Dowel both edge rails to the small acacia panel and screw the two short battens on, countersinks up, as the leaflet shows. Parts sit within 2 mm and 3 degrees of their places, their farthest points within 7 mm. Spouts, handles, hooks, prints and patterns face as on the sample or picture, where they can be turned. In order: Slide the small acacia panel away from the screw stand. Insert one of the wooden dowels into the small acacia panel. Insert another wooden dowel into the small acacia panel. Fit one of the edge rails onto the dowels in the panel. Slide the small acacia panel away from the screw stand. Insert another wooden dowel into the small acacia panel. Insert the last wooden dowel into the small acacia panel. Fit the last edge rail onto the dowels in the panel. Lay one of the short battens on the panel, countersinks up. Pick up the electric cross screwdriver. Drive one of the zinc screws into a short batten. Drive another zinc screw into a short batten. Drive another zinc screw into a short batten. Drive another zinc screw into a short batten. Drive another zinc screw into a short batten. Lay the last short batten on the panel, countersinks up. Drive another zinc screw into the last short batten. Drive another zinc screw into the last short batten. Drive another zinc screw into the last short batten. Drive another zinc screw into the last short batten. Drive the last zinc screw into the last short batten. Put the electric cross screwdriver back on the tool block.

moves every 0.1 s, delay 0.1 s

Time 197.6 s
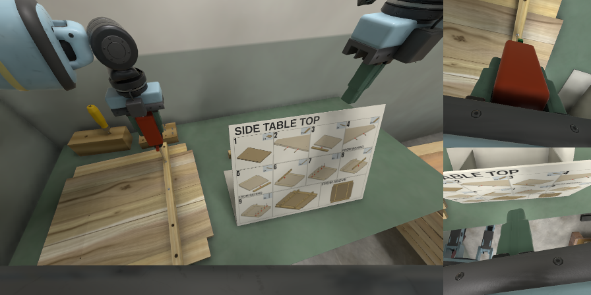C550 R562546319500600500594500534000e620514274 L452580334500600500596500526042e392517286 E500550

hold
hold
L499501501
L498492502
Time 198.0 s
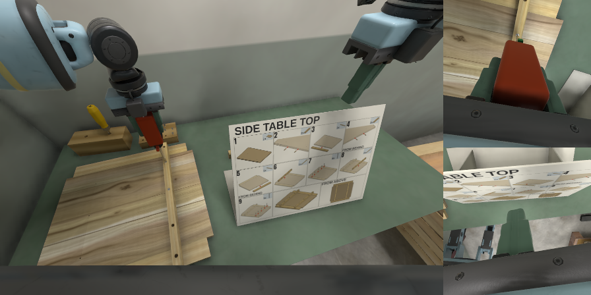C550 R562546319500600500594500534000e620514274 L452580334500600500596500527042e392517286 E500550

L494481509
L487476518
L480482530e506497503
L473492540e510500507
